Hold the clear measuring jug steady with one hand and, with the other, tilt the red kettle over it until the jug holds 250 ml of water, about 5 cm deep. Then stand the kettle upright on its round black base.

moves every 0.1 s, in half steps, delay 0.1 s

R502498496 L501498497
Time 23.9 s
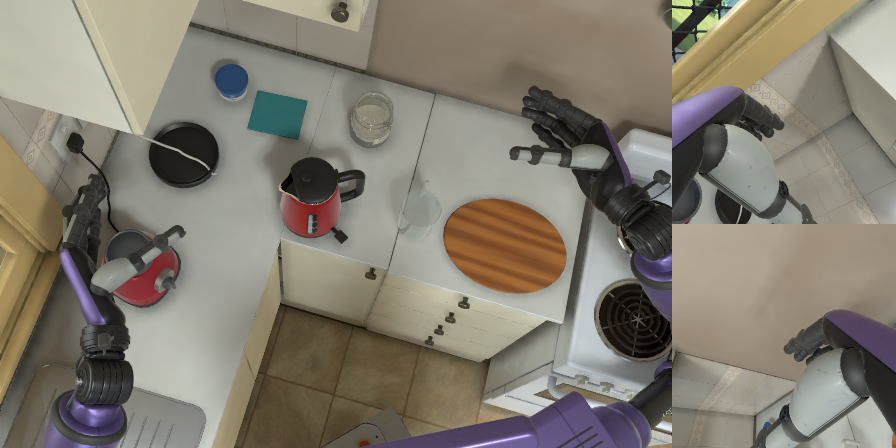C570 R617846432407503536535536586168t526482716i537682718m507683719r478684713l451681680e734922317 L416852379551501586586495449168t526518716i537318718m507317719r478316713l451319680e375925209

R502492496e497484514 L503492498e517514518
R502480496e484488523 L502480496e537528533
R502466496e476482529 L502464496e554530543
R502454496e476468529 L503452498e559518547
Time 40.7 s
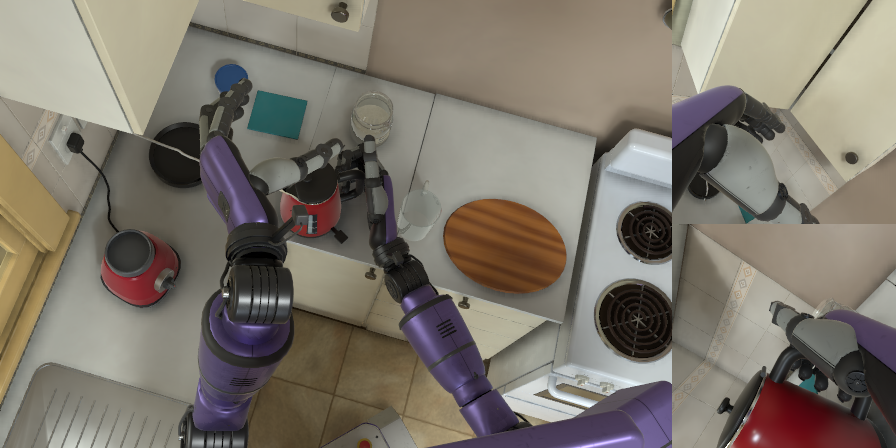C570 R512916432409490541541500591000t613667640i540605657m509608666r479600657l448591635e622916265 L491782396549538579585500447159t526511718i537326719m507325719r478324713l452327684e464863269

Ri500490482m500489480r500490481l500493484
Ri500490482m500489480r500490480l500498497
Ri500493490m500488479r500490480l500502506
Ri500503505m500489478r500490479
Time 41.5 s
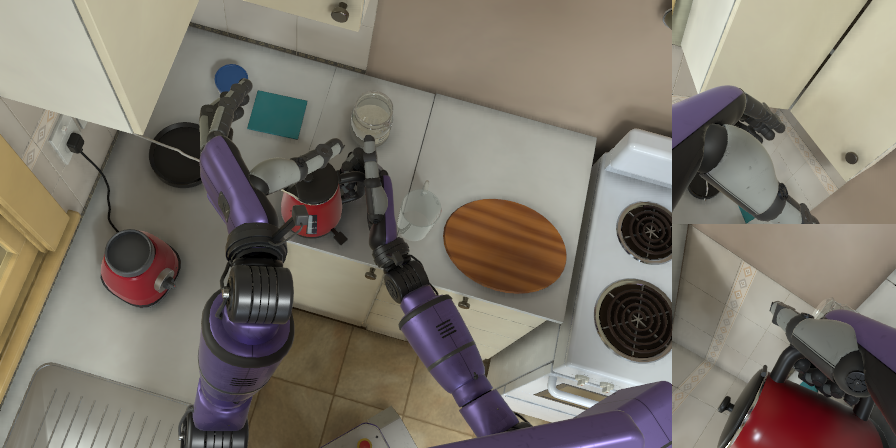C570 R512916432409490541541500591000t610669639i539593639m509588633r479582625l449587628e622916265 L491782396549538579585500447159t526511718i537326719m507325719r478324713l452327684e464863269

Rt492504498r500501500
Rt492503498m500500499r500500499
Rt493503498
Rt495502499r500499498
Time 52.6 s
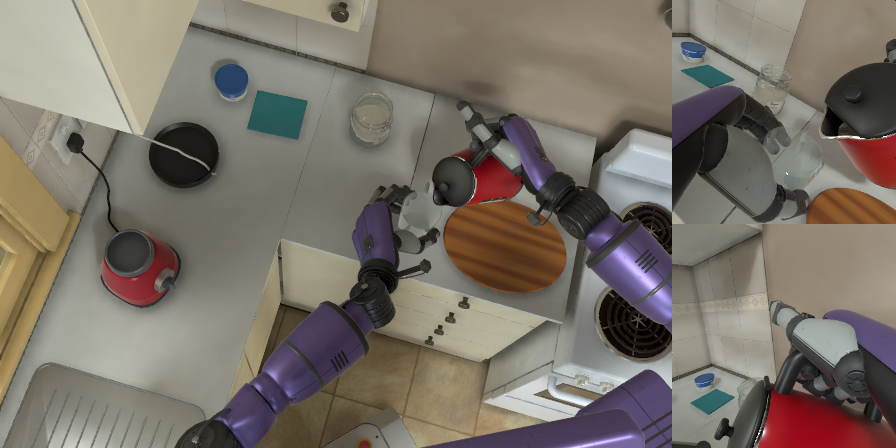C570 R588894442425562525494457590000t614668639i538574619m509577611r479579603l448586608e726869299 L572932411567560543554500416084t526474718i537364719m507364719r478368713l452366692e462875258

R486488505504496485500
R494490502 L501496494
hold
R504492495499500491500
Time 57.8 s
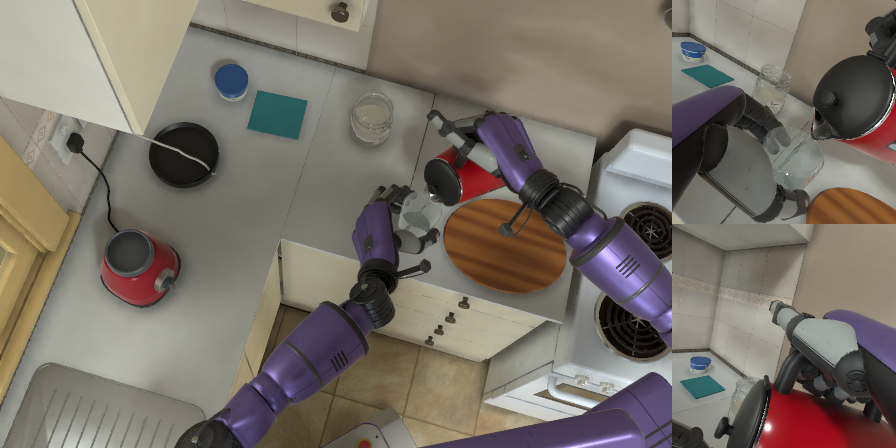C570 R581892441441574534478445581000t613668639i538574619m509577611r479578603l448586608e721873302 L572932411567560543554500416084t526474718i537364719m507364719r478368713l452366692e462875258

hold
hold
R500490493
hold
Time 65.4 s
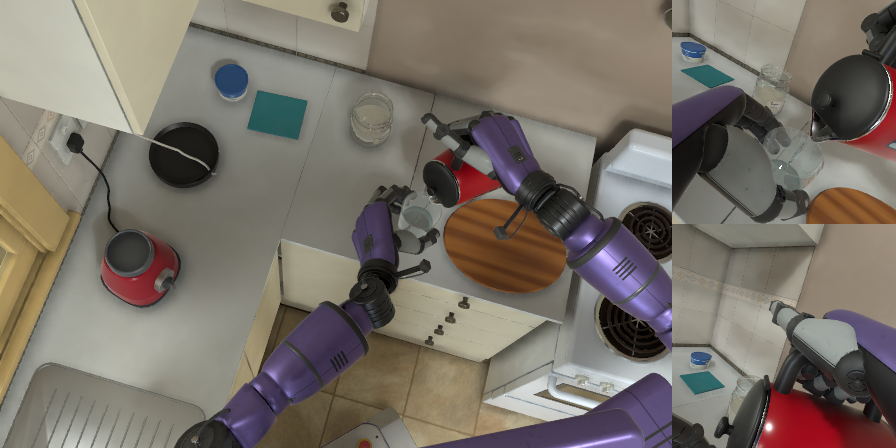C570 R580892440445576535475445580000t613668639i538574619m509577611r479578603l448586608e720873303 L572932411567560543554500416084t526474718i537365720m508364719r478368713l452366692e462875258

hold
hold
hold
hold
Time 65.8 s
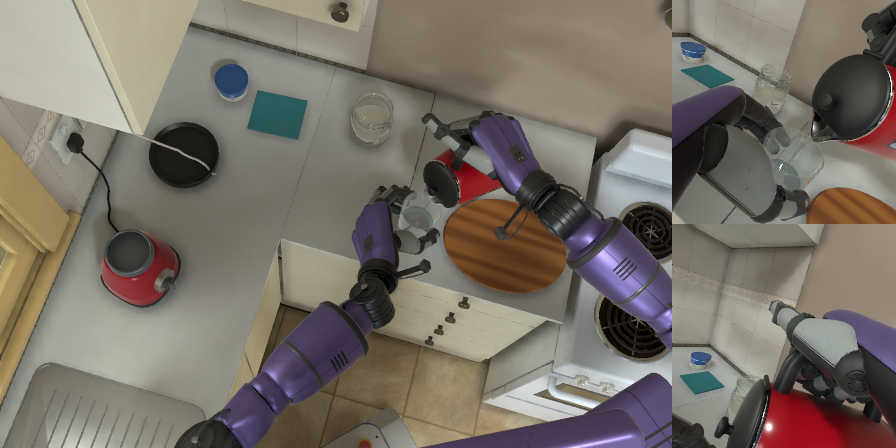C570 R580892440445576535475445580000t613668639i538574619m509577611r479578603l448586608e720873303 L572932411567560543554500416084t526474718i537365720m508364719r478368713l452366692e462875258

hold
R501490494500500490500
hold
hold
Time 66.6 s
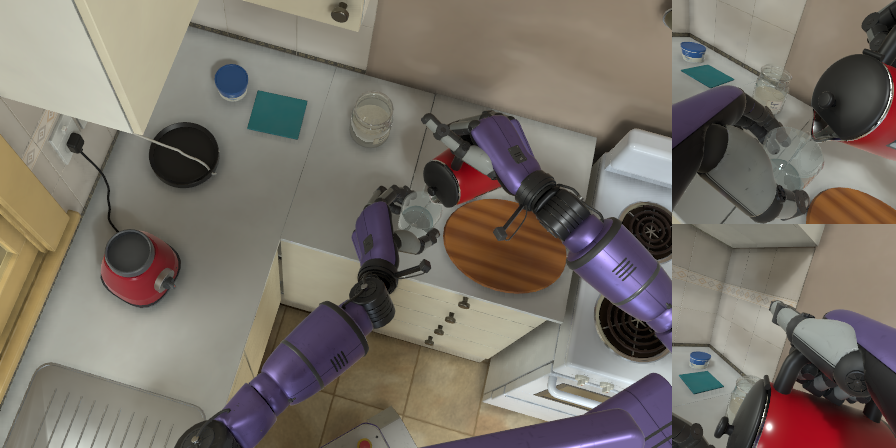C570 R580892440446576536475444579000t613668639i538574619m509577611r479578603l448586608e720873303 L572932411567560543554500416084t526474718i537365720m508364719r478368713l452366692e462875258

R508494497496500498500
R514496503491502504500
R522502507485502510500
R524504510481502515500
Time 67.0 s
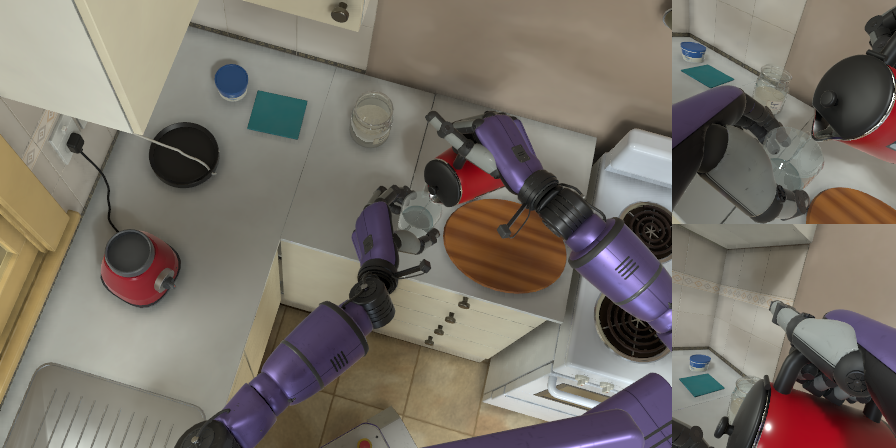C570 R582893441440573532480447582000t613668639i538574619m509577611r479578603l448586608e721872302 L572932411567560543554500416084t526474718i537365720m508364719r478368713l452366692e462875258

R526506509481502515500e505478528
R522504507485502513500e503480529
R518502505488502508500e499484530
R514500503489502502500e493490532
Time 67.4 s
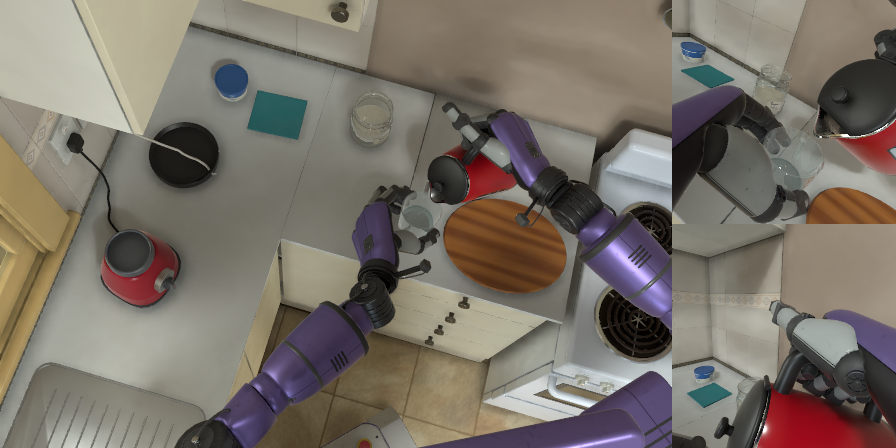C570 R586895443429565525489453588000t613668639i538574619m509577611r479578603l448586608e725868302 L572932411567560543554500416084t526474718i537365720m508364719r478369713l452366692e462875258

R506496498492502496500e486498529
Re483500529
R501490494e482502527
Re485500527
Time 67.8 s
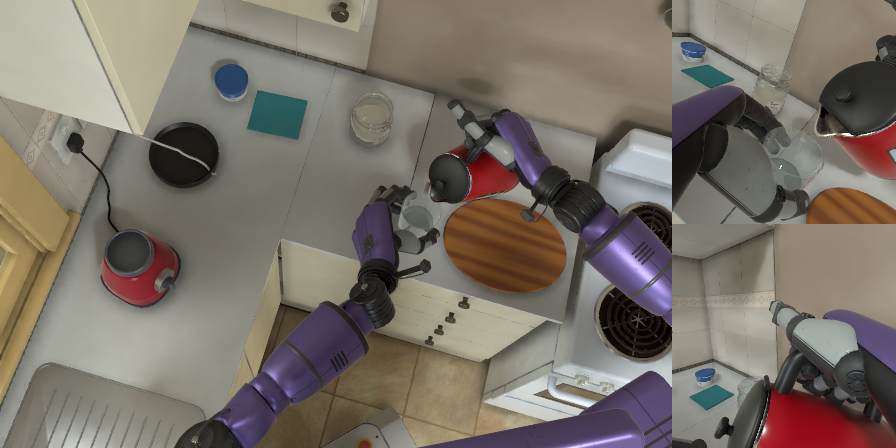C570 R586895443427564524490455589000t613668639i538574619m509577611r479578603l448586608e725868302 L572932411567560543554500416084t526474718i537365720m508364719r478369713l452366692e462875258

Re486496529
Re487494531
Re487494531
Re487494531
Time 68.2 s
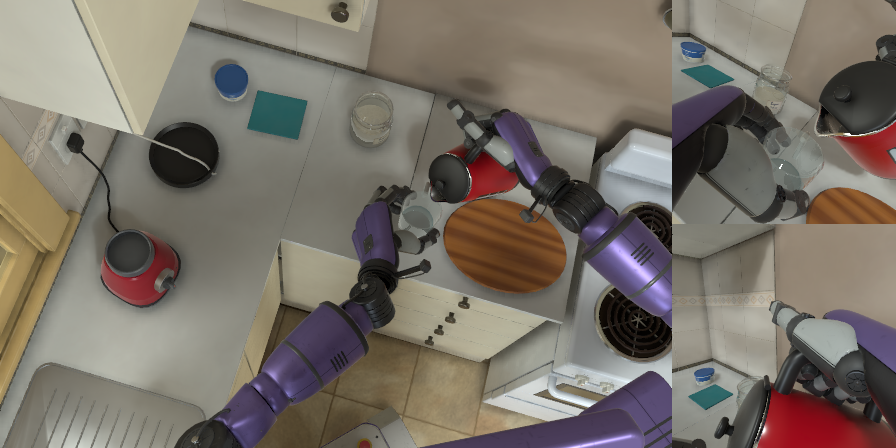C570 R586895443428565525490455589000t613668639i538574619m509577611r479578603l448586608e725868302 L572932411567560543554500416084t526474718i537365720m508364719r478369713l452366692e462875258

Re487494531
Re487494531
Re487494531
Re487494531 Lt501491500i500504500m500502500
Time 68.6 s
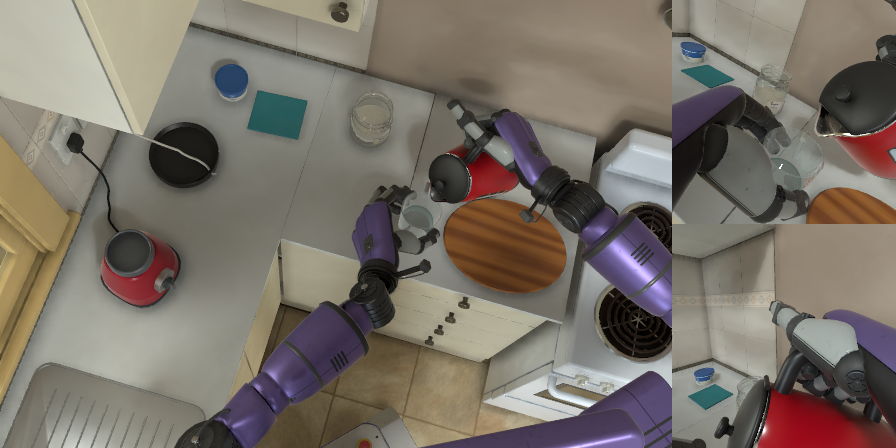C570 R586895443428565525490455589000t613668639i538574619m509577611r479578603l448586608e725868302 L572932411567560543554500416084t526474718i537365720m508364719r478369713l452366692e462875258

Re487494531 Lt500497500i500502500m500501500r500501500
Re487494531 Lt500501500i500499500m500499500r500499500l500499500
Re487494531 Lt500502500i500498500m500498500r500498500l500498500
Re487494531 Lt500503500i500497500m500497500r500496500l500496500
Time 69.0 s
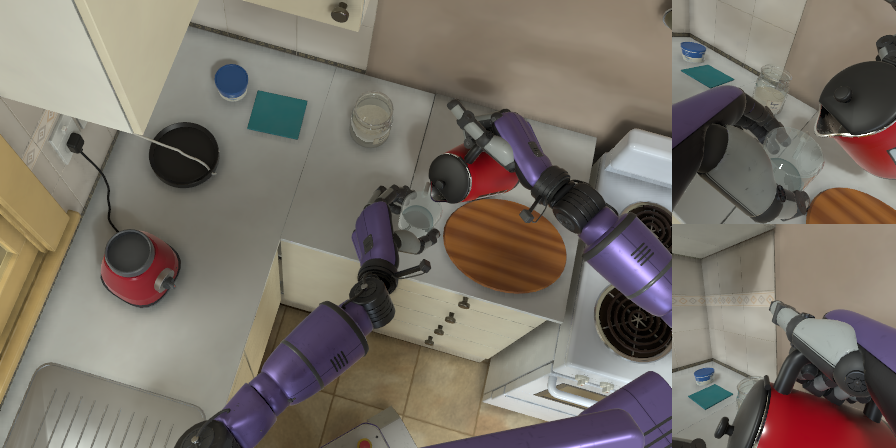C570 R586895443428565525490455589000t613668639i538574619m509577611r479578603l448586608e725868302 L572932411567560543554500416087t526476718i537363720m508363719r478368713l452365692e462875258

Re487494531 Lt500504500i500496500m500496500r500495500l500495500
Re487494531 Lt500510500i500489500m500489500r500484500l500484500
Re487494531 Li500489500m500490500r500484500l501489500
Re487494531 Lr500489500
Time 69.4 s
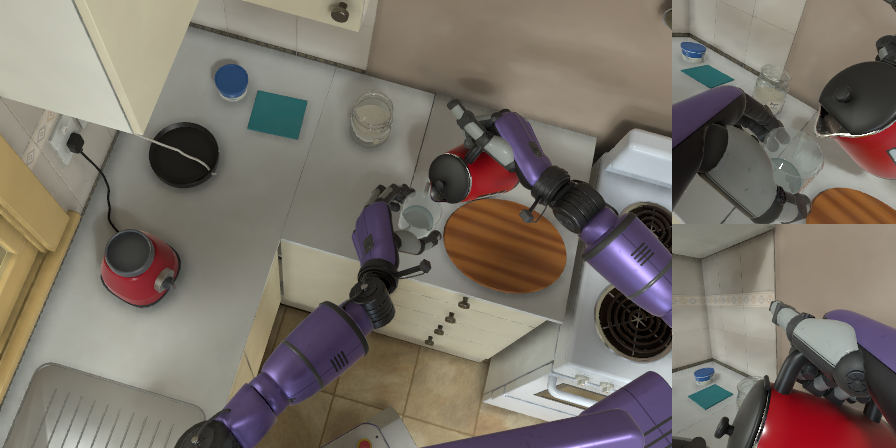C570 R586895443428565525490455589000t613668639i538574619m509577611r479578603l448586608e725868302 L572932411567560543554500416107t526485718i537352720m508352719r478352713l452350692e462875258

Re487494531 Ll500496499
Re487494531
Re487494531
Re487494531
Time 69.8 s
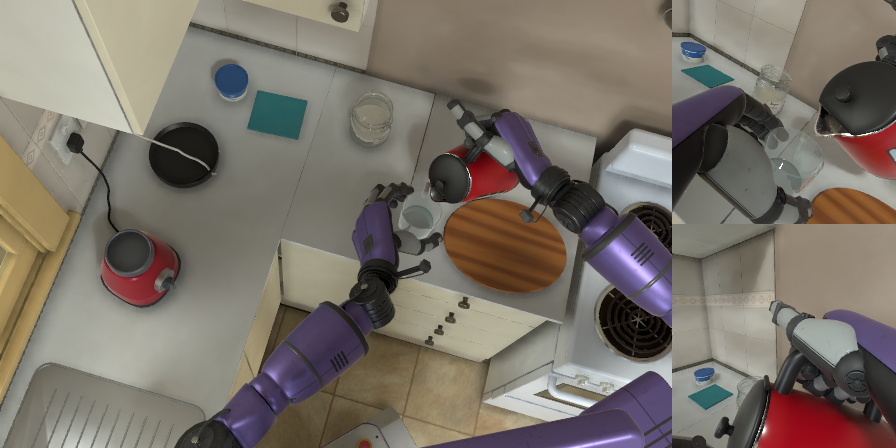C570 R586895443428565525490455589000t613668639i538574619m509577611r479578603l448586608e725868302 L572932411567560543554500416110t526487718i537350720m508351719r478349713l452346691e462875258

Re487494531
Re487494531
Re487494531 Lm499499500
Re487494531 Lt501501500i500498500m499497500r500498500l500498500
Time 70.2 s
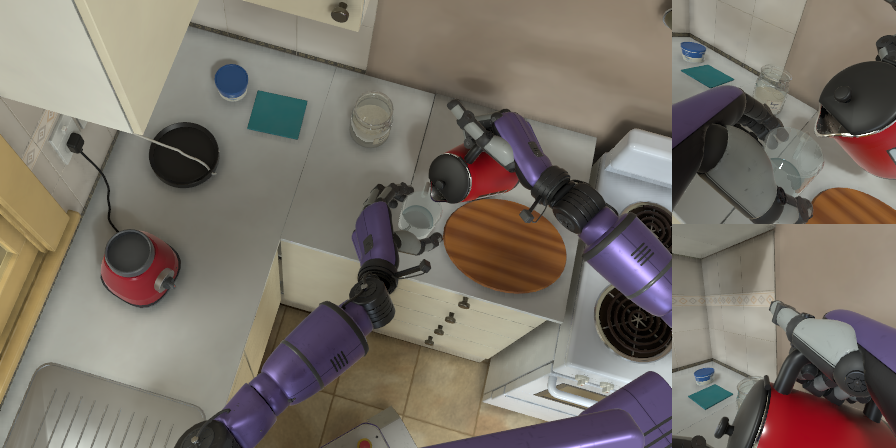C570 R586895443428565525490455589000t613668639i538574619m509577611r479578603l448586608e725868302 L572932411567560543554500416111t526487718i537350720m507350719r478349713l452346691e462875258

Re487494531 L493494490
Re487494531 L484490484t500503500i500496500m500496500r500496500l501501501
Re487494531 L470486477t500505500i500495500m500495500r500495500l500498500
Re486498529 L461482468t500504500i500497500m500497500r500497500l500496499e451488495
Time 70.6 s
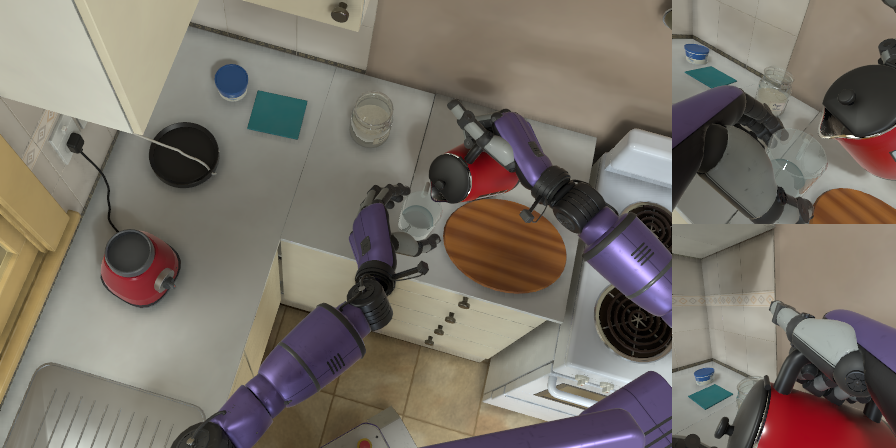C570 R586895443428565524490455589000t613668639i538574619m509577611r479578603l448586608e725868302 L568931409567560544555500416118t526490718i537346720m507346719r478345713l452344691e458876256

R497482499498504494500e471518522 L452478465t500507500i500493500m500493500r500493500l499492497e433476498
R491470504495508496500e451542517 L450474462t500504500i500496500m500497500r500496500l499495498e427474497
R475452510493514497500e425564518 L446462460499502498500t500507500i500493500m500493500r500493500l500493497e424476492
R464436518492520498500e398580521 L443446459501500497500t500504500i500497500m500496500l500496499e424476489
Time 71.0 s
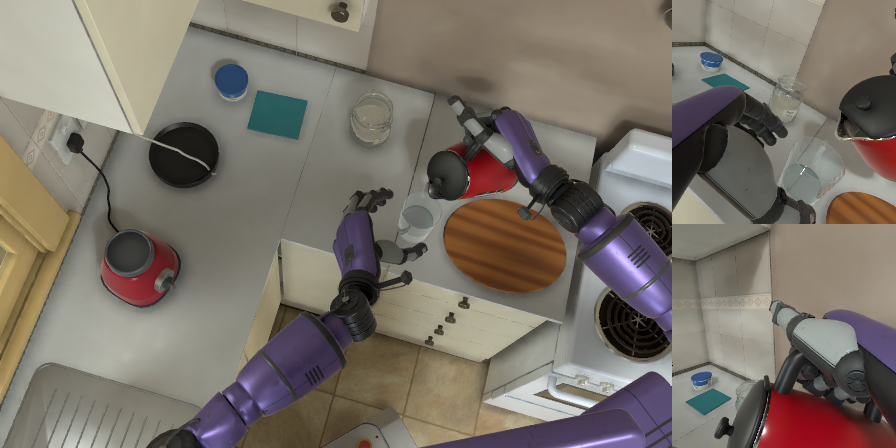C570 R584891445427563527496457590000t613668639i538574619m509577611r479578603l448586608e719876301 L557925402566560546556501417131t526496718i537339720m507340719r478339713l451336688e443874252

R450422522491522504500e377586533 L442428462501500497500t500504500i500496500m500495500r501496500l500496499
R441418524488520508500e372572547 L443420464501498497500t500503500i500497500r501497500l500499499
R431424523486514512500e377552558 L446416467501498497500r500498500
R427428524487508513500e387532565 L447416469501498497500t500502500m500498500r500498500l500498499
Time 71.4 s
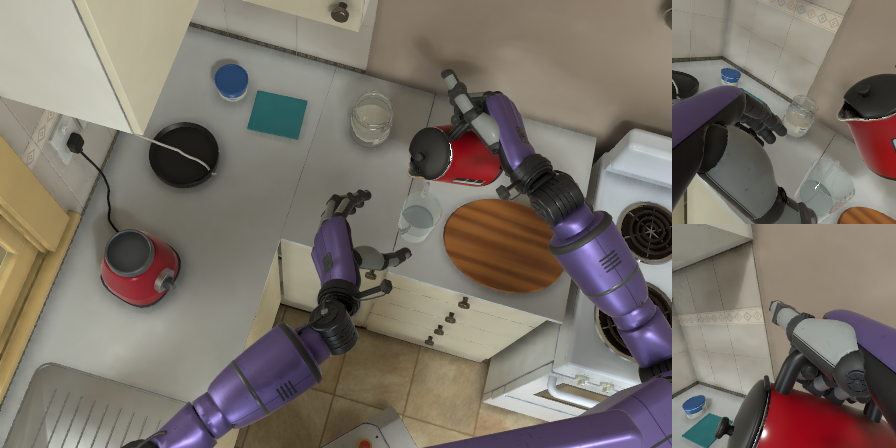C570 R572877452425557532513465593000t613668639i538574619m509577611r479578603l448586608e695891305 L543908395564558550561501421141t526502718i537335720m507335719r478334713l451333686e428870247

R423436522486502515500e400518566 L447414469501498497500l501502501
R420442518485498517500e408506568 L447414466501498497500t500501500i500498500l501502501
R419448517485496517500e418498564 L445412465501498497500l500500501
R419454517484494519500e424494562 L445414465501498497500t500501500m500499500r500498500l500497499
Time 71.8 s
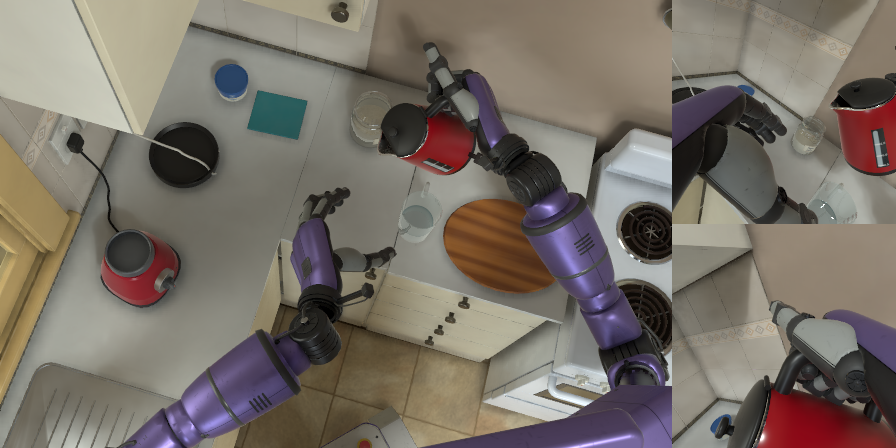C570 R554865457416547526516476596000t613668639i538574619m509577611r479578603l448586608e679894315 L530890389563556554565501424144t526503718i537333720m507334719r478333713l452333687e416864244

R420462518484492519500e427490560 L446414467501498497500l499497499
R420472518484490519500i501500497e429486559 L446414467502498499500t500502500i500499500m500498500l500497499
R421478520482492517500l500500499e428484554 L446414467503496498500
R420482518482492517500e426484551 L446412467503496498500i500498500m500498500r500499500l500498499
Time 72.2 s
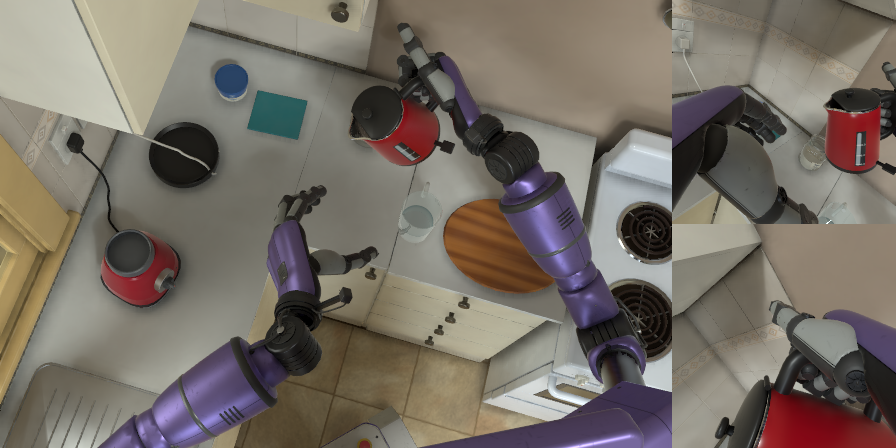C570 R536860462407534514511489599000t613668639i539574619m509577611r479578603l448586608e668891326 L518872382561554558568501427147t526505718i537332720m506332719r478331713l452331686e405857239

R417488521481492518500e419484548 L446412464502496499500
R415498524480494516500e412482546 L445410465502496499500t500501500m501498500r500498500l499497499
R412508524480496516500e405484538 L444412468501496497500
R411518522480498516500e399488530 L444412468501496497500t500502500i500499500r500498500l500497499
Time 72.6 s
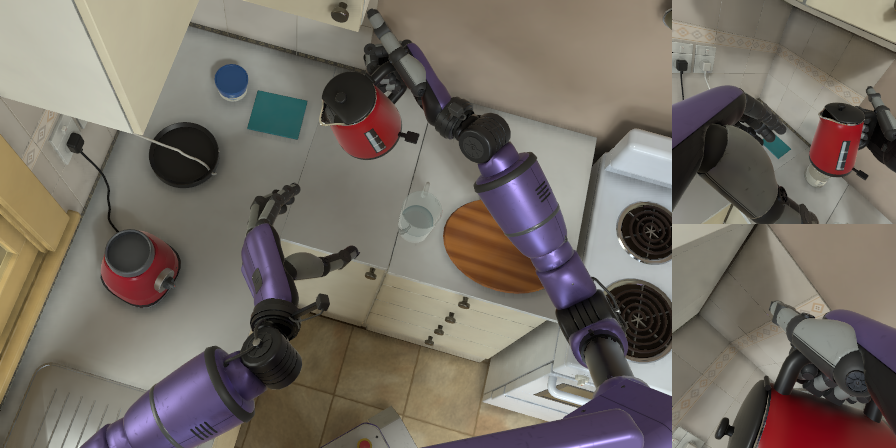C570 R517859467402519502503501600000t613668639i539574619m509577611r479578603l448586607e655888334 L505853376559553562572501431150t526506718i537330720m507330719r478329713l451329685e396849235

R414528513479500515500e396496515 L445412465502496499500m500499500
R425534503477504513500e402502502 L445412465502496499500i500498500m500498500r500498500
R447530493481506508500e421506491 L446410464503496498500
R469520487486508505500e440508487 L446410464503496498500t501501500l499497499
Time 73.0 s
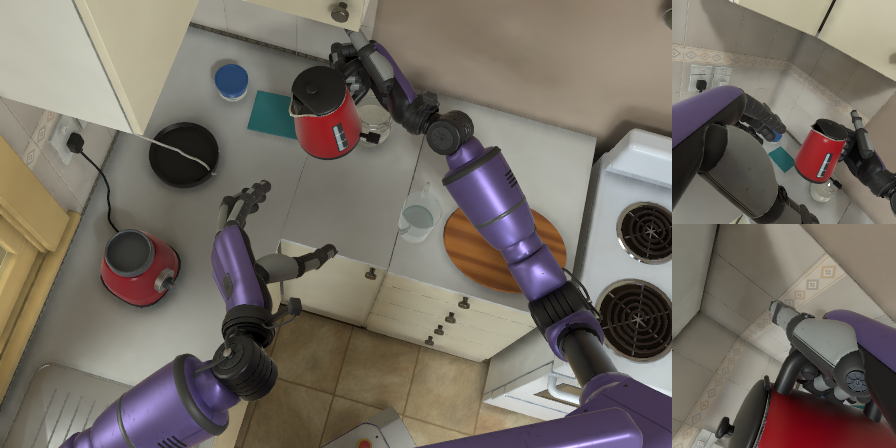C570 R500866469400505498499513599000t613668639i539574619m509577611r479578603l448586607e641888335 L492835370557550565575500434153t526507718i537328720m507328719r478327713l452330685e387839230

R489506488e461502496 L445412462502494499500
L446408464502494499500t500502500i500499500m500499500r500499500l499497499
R502492496494502495500 L446410467503494501500t500501500
L444410468503494501500t500501500i500499500m500498500r500498500l500499499e468454471
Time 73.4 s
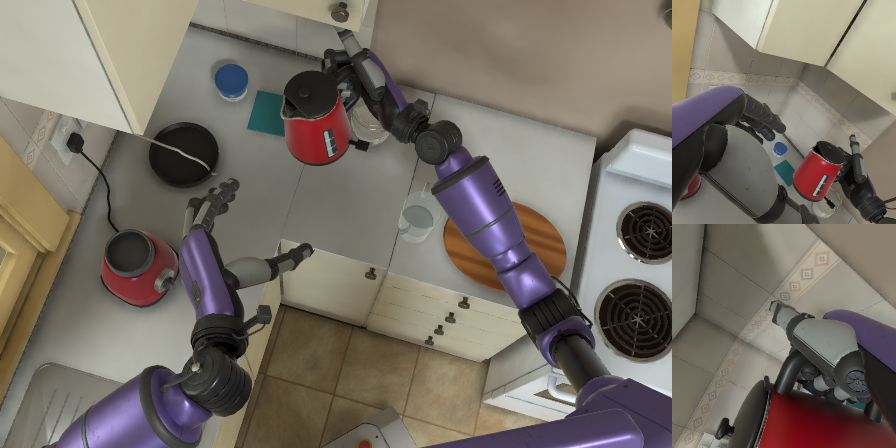C570 R499868469400503501501514599000t613668639i539574619m509577611r479578603l448586607e639890333 L479817363554549569579500438156t526510718i537327720m507327719r478326713l451327684e379830225

R501494497493500497500 L446416467502494499500l500498499e470456470
L450418466503494498500e475462471
R502492496494500499500r500501498 L462436473e480470475
L476454483503498501500
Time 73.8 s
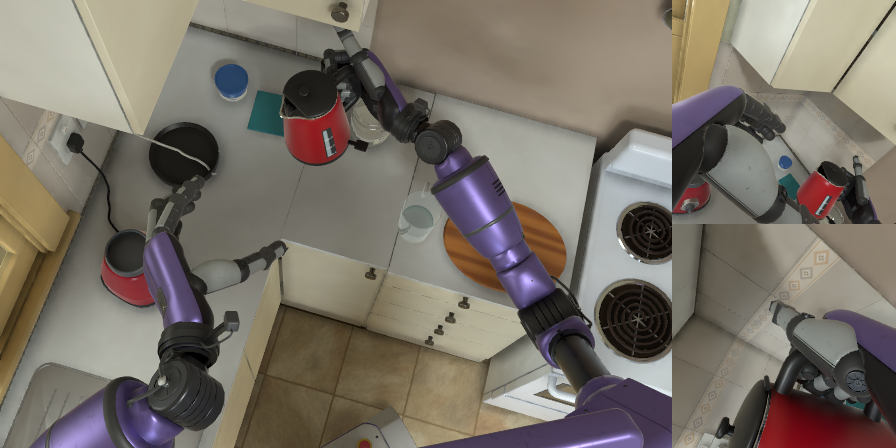C570 R499867469400502501501515599000t613668639i539574619m509577611r479578603l448586607e639890333 L468801358551547572581500442158t526510718i537326720m507326719r478325713l451327684e373820219

R503494498493500497500 L489474491
hold
R502492496493500497500
L505498494
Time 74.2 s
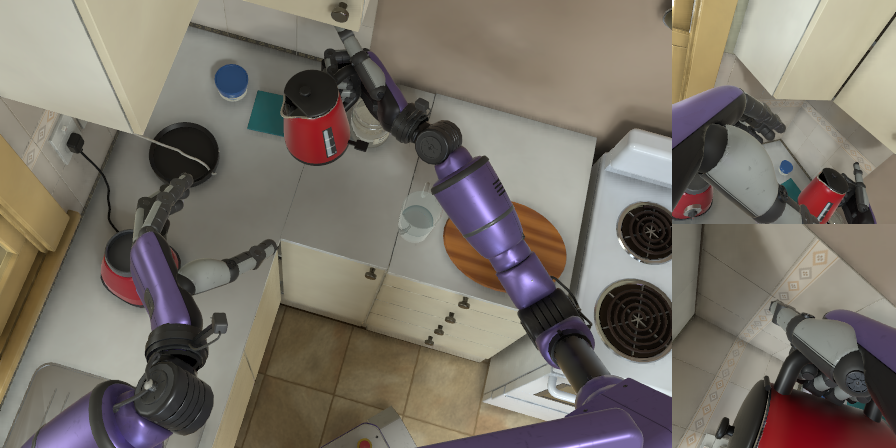C570 R499868469400501501501516599000t613668639i539574619m509577611r479578603l448586607e639891333 L466798357551547572582500442158t526510718i537326720m507326719r478325713l451326684e373818218

hold
hold
hold
R502492499
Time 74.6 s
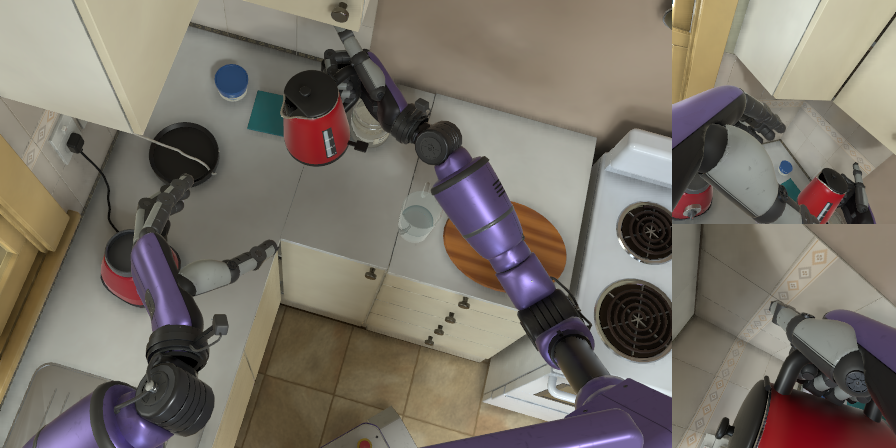C570 R499868469400501501501516599000t613668639i539574619m509577611r479578603l448586607e639891332 L466798357551547572582500442158t526510718i537326720m507326719r478325713l451326684e373819218

L504496495
R503492498
hold
hold
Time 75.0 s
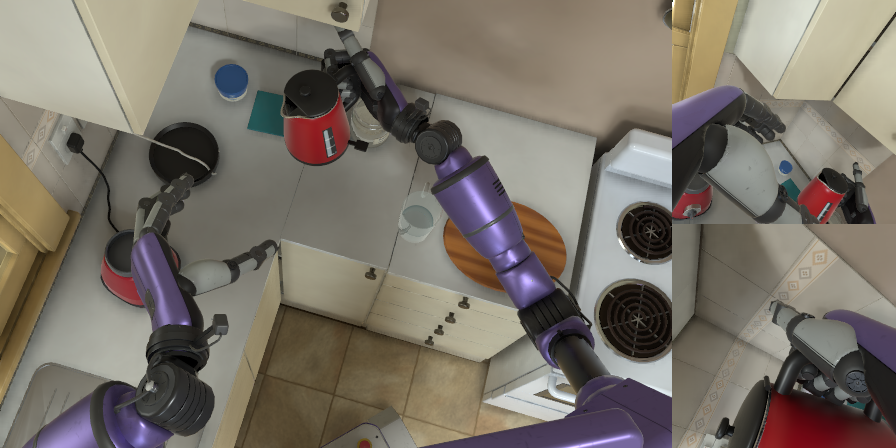C570 R499868469400501501501516599000t613668639i539574619m509577611r479578603l448586607e639891333 L466798357551547572582500442158t526510718i537326720m507326719r478325713l451326684e373819218

hold
R498492487493496497500
R494490473494490499500
R487490456494484499500
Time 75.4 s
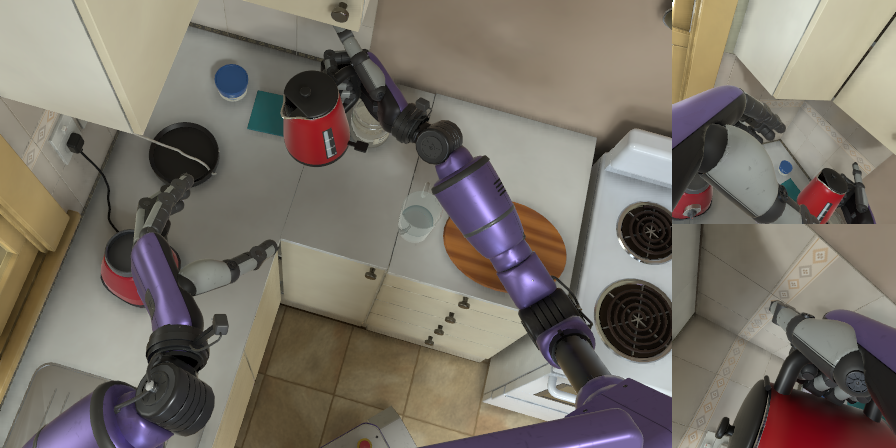C570 R498867466400501497498516599000t613668639i539574619m509577611r479578603l448586607e640890333 L466798357551547572582500442158t526510718i537326720m507326719r478325713l451326684e373819218

R483490444494480499500
R479490434496476498500
R479492430496472498500
R480492431494472499500e479482522
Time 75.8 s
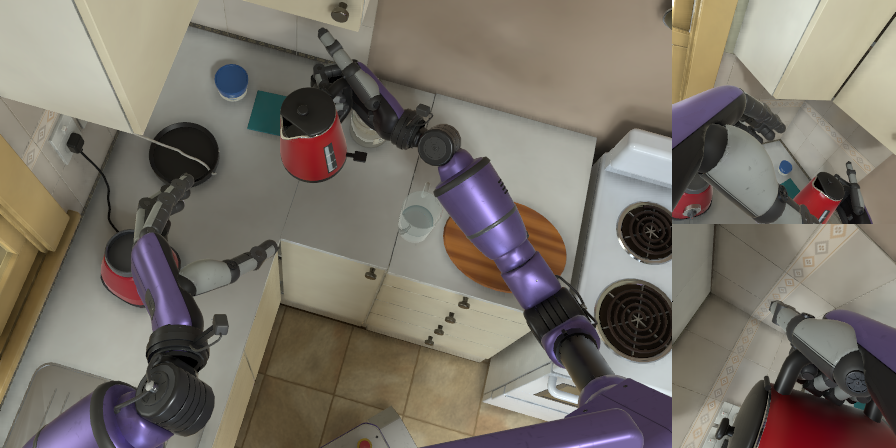C570 R493867453402499482482516597000t613668639i539574619m509577611r479578603l448586607e642890333 L466798357551547572582500442158t526510718i537326720m507326719r478325713l451326684e373819218

R484492438494474499500e473482521
R488492450496480498500e473482521
R492492467498484497500e475478524
R496494481e476480526
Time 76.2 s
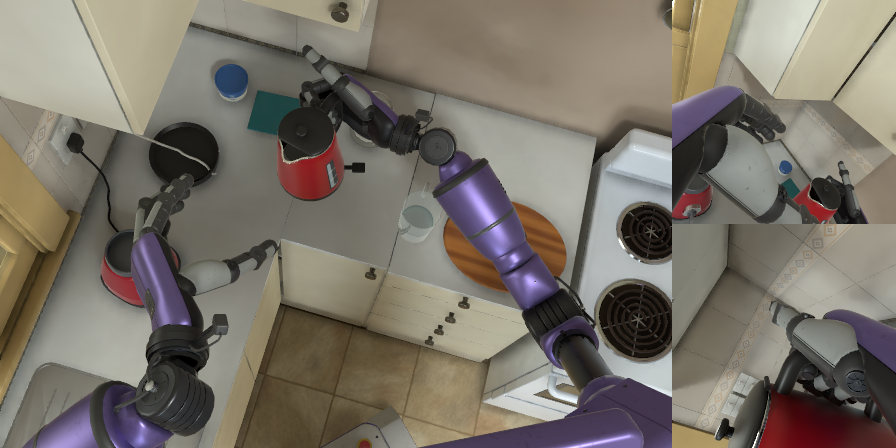C570 R490866442405498469469515594000t613668639i539574619m509577611r479578603l448586607e641890333 L466798357551547572582500442158t526510718i537326720m507326719r478325713l451326684e373819218

Rm500501497e478480525
Re481480522
Re481480522
Re483480524
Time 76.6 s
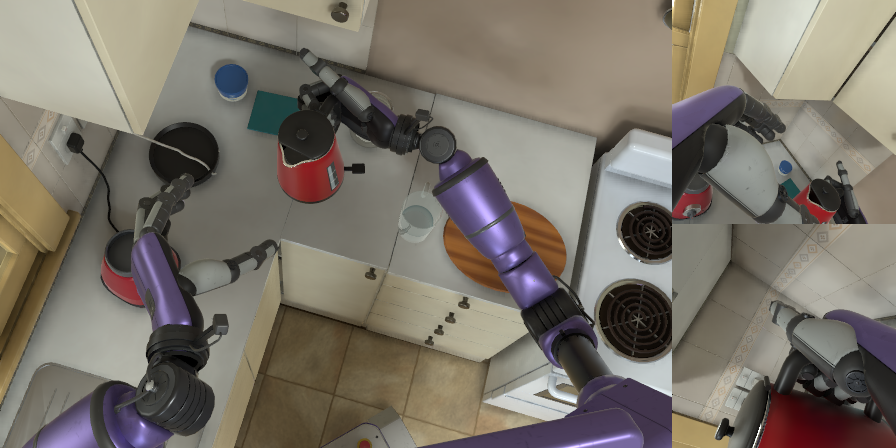C570 R490867441406498467467515593000t613668639i539574619m509577611r479578603l448586607e640890333 L466798357551547572582500442158t526510718i537326720m507326719r478325713l451326684e373819218

Re484482523
Re483482521
R502492496e483482521
Re496474529
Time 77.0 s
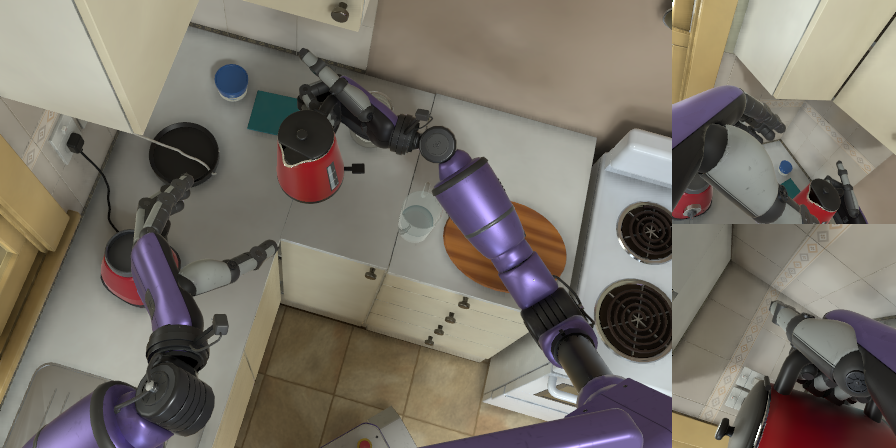C570 R490867441406498467467515593000t613668639i539574619m509577611r479578603l448586607e640890333 L466798357551547572582500442158t526510718i537326720m507326719r478325713l451326684e373819218

Re519460545
Re533450555
Re535444558
Re532442558
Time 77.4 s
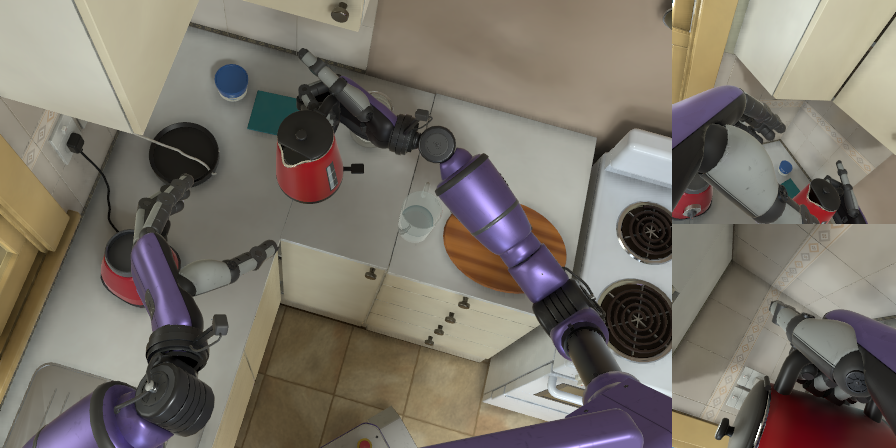C570 R490866441406497467467515593000t613668639i539574619m509577611r479578603l448586607e649885339 L466798357551547572582500442158t526510718i537326720m507326719r478325713l451326684e373819218

Re527440557
Re521438556
R503492498497500492500e518438555
Re513438554
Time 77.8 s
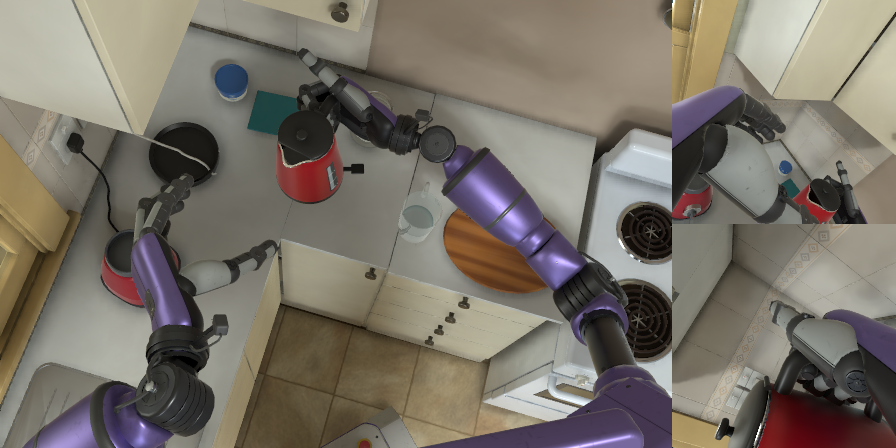C570 R490866441406497467467515593000t613668639i539574619m508577611r479578602l448586607e658876345 L466798357551547572582500442158t526510718i537326720m507326719r478325713l451326684e373819218

Re509438552
Re504438548 L504496495
Re501440548
R502494496e497442546
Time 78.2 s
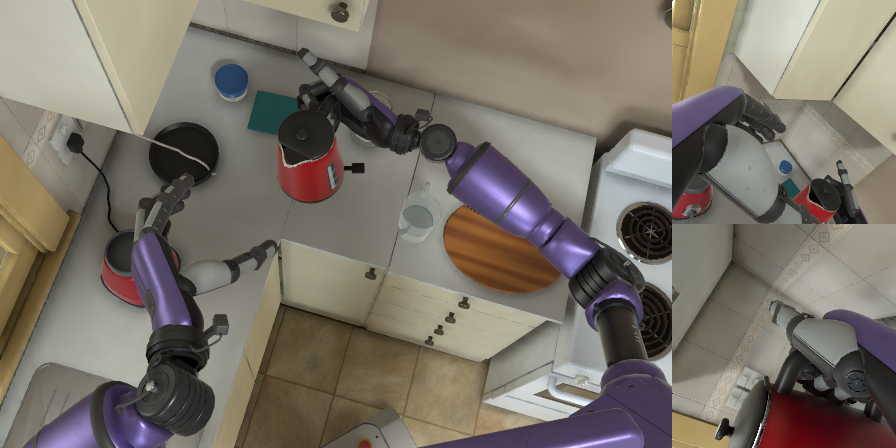C570 R490866441406497467467515593000t613668639i539574619m509577611r479578602l448586607e663868351 L466798357551547572582500442158t526510718i537326720m507326719r478325713l451326684e373819218

Re494442545
Re491444543
Re488444542
Re487446541
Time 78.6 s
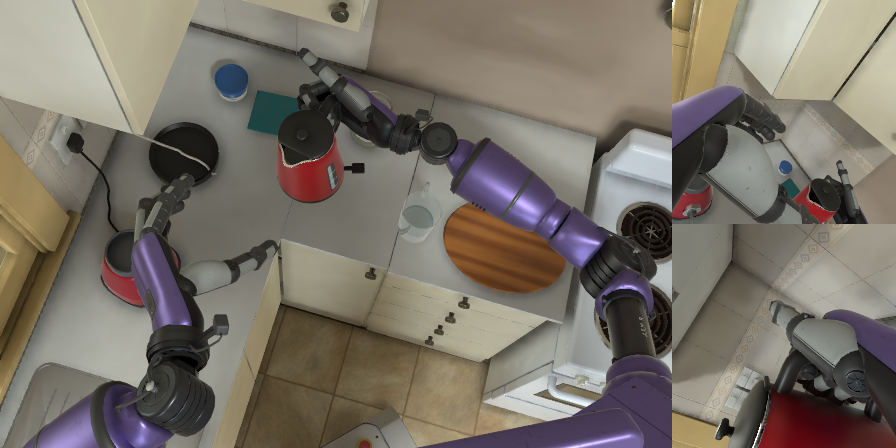C570 R490866441406498467467515593000t613668639i539574619m508577611r479578602l448586607e667862355 L466798357551547572582500442158t526510718i537326720m507326719r478325713l451326684e373819218

Re484446540
Re483446539
Re479450536
Re475462531
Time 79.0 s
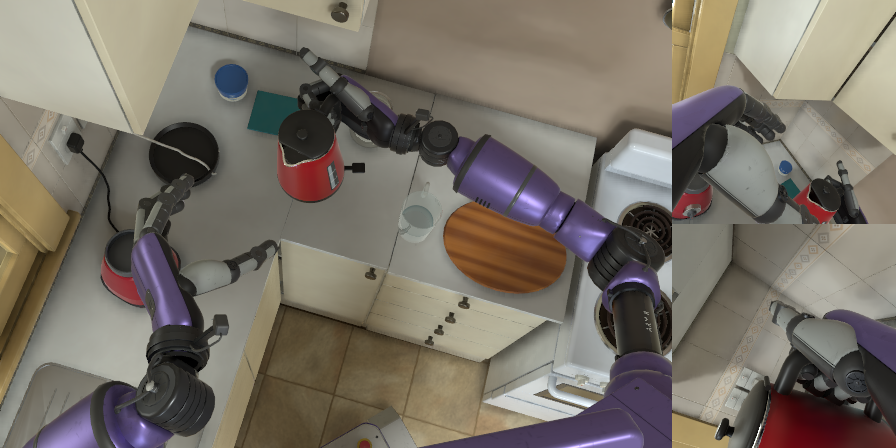C570 R490866442406498467467515593000t613668639i539574619m508577611r479578602l448586607e668857358 L466798357551547572582500442158t526510718i537326720m507326719r478325713l451326684e373818218

Re475470527
Re473474524
Re473474524
Re471478522
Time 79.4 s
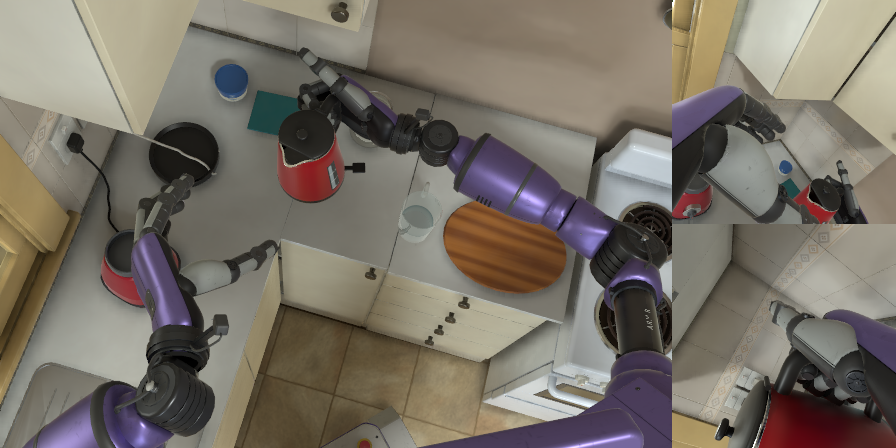C570 R490866441406498467467515593000t613668639i539574619m509577611r479578603l448586607e669855358 L466798357551547572582500442158t526510718i537326720m507326719r478325713l451326684e373818218

hold
hold
R494494502497504495500
R486492507497510495500
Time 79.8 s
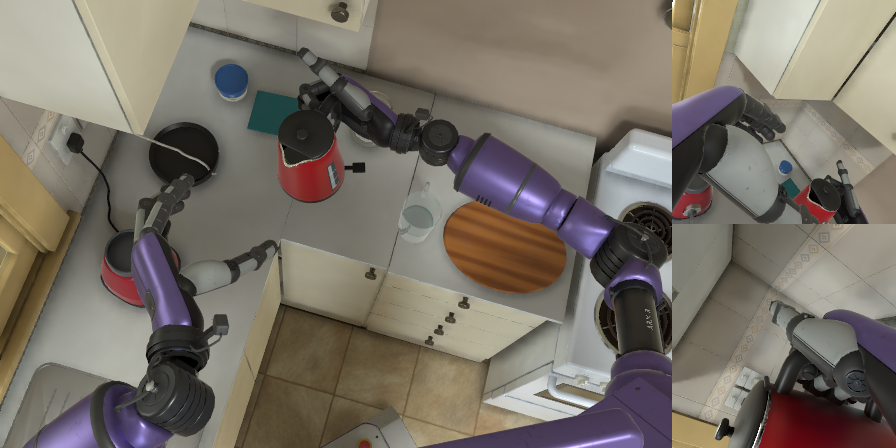C570 R490866442405498468468515594000t613668639i539574619m508577611r479578602l448586607e668856359 L466798357551547572582500442158t526510718i537326720m507326719r478325713l451326684e373819218

R474490515495518496500i500500497
R465490524495524496500
R460488530497526495500
R458488531494528495500
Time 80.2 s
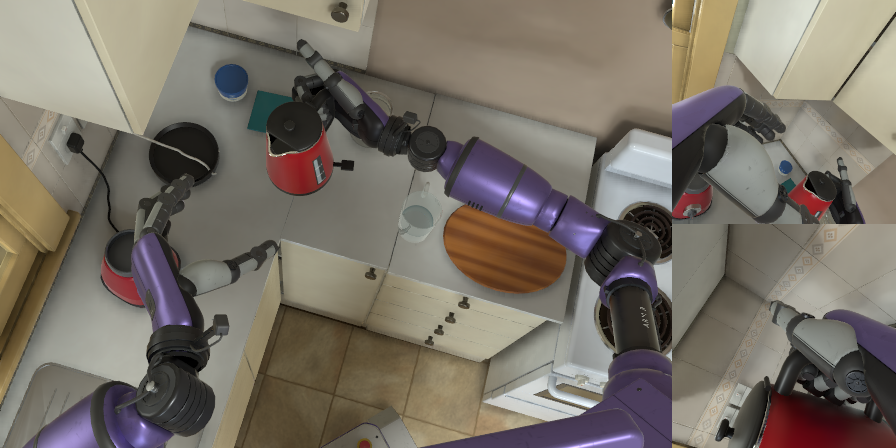C570 R483865449402498483482514597000t613668639i538574618m508577611r479578602l448586607e664854361 L466798357551547572582500442158t526510718i537326720m507326719r478325713l451326684e373819218

R458488531494530495500
R460490530494530495500
R461490532495530493500e411488519
R461490532495530493500e409498512
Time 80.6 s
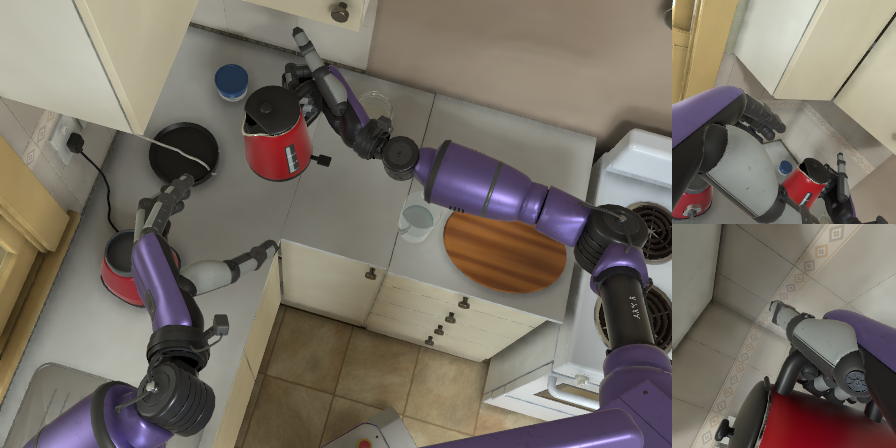C570 R476863460400497504504514599000t613668639i538573618m508577611r479578602l448586607e654850365 L466798357551547572582500442158t526510718i537326720m507326719r478325713l451326684e373818218

R462494529494528495500e403480521
R463484535493532497500e396478518
R466488535492530496500i501500497e392488509
R468486531493530497500r500501498e386494503
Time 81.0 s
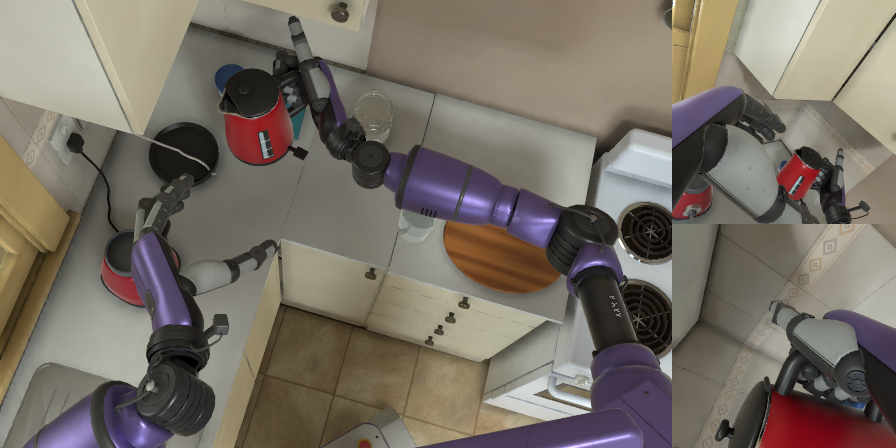C570 R468862469403497525524515596000t614668639i538573618m508577611r479578602l448586607e640851365 L466798357551547572582500442158t526510718i537326720m507326719r478325713l451326684e373818218

R471488532493532497500e384494497
R471488532493532497500e377490494
R472486534492532498500e371488489
R474484533493532500500e368484484
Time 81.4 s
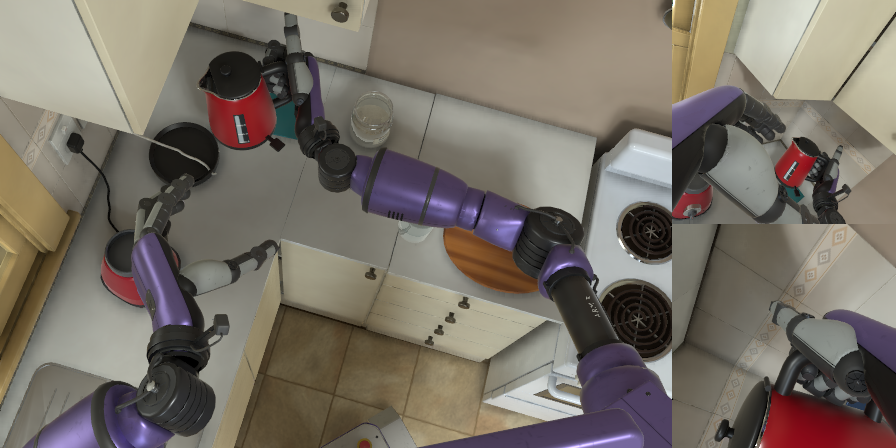C570 R463861479410497544544515589000t614668639i539573618m508577611r479578602l448586607e622852364 L466798357551547572582500442158t526510718i537326720m507326719r478325713l451326684e373818218

R477486530492530498500e367484480
R479486526492528498500e368480477
R485486520492524498500e382476477
R491486511493518500500e403476479
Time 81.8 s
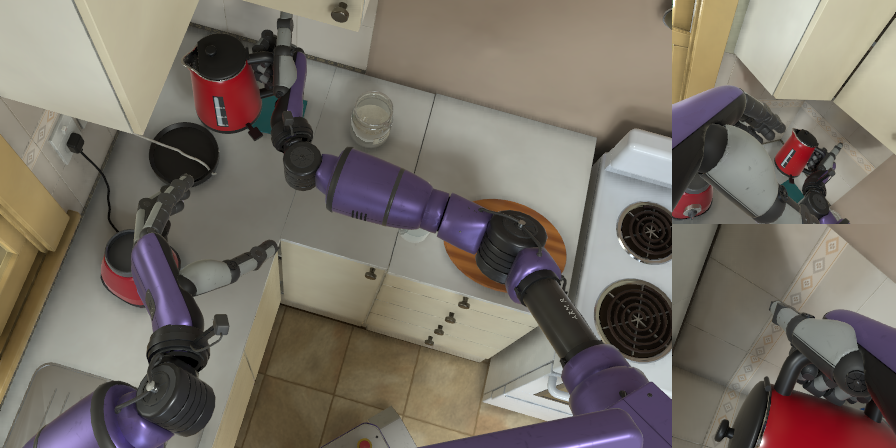C570 R459860487420497560559515579000t614668639i539573618m508577611r479578602l448586607e604850361 L466798357551547572582500442158t526510718i537326720m507326719r478325713l451326684e373818218

R497490502e428480487
Re450484491
Re459486494
Re462486494
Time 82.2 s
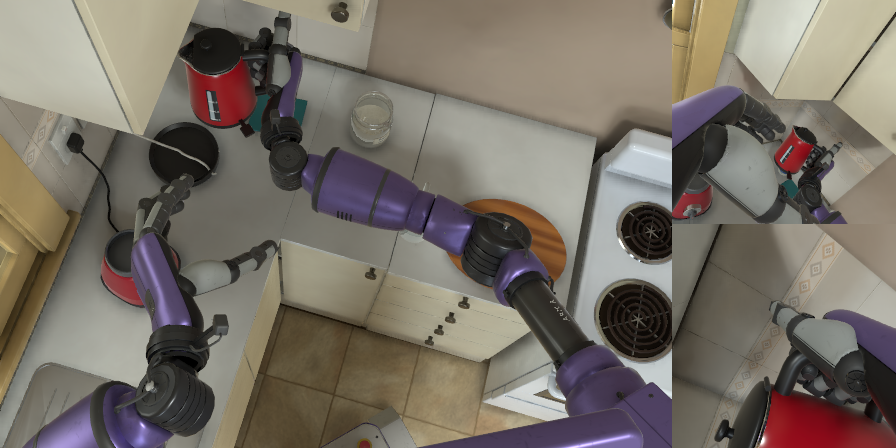C570 R459860488423497563562515577000t614668639i539573618m508577611r479578602l448586607e599850360 L466798357551547572582500442158t526510718i537326720m507326719r478325713l451326684e373818218

R502490496492500503500e461486496
Re462486494
R502490496492500503500
hold
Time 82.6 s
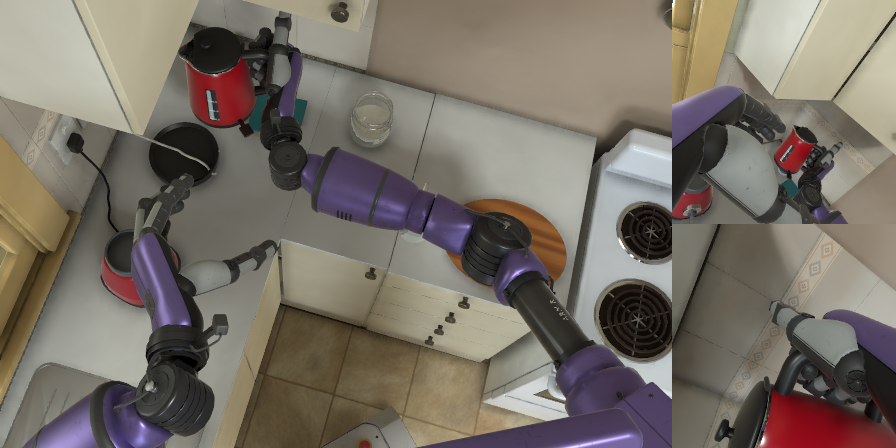C570 R458860488423496563562517577000t614668639i539573618m508577611r479578602l448586607e599849360 L466798357551547572582500442158t526510718i537326720m507326719r478325713l451326684e373818218

R501494494 L504500495e510522508
R501504494e455528473 L504508495e520558515
R502516496494500502500e449560457 L505522497e529590521
R504534495e447574454 L503534498e535610522
